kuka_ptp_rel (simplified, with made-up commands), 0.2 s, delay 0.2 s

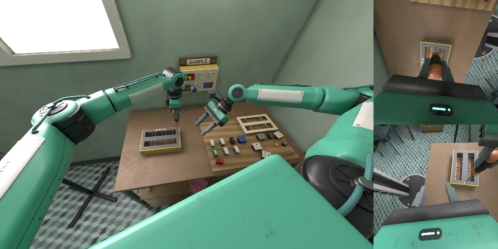R joints 86 80 -96 127 119 -52 -57, 431 -242 275, 2 70 -71, 100 -2 0, 50. L joints 87 -8 -90 65 87 -89 -37, 588 -181 247, 0 0 -100, -94 35 0, 28. Torso joints 707. Base. Head -24 49. Camera 126 -36 715, 60 -27 -75, -41 -91 0

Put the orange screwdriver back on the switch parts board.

R: PTP_REL {A1 -0.05, A2 0.06, A3 -0.04, A4 0.08, A5 -0.07, A6 0.06, A7 -0.02}
L: PTP_REL {A1 0.12, A2 0.00, A3 1.98, A4 -1.14, A5 2.02, A6 -1.94, A7 7.31}
L: GRIP(0.0)
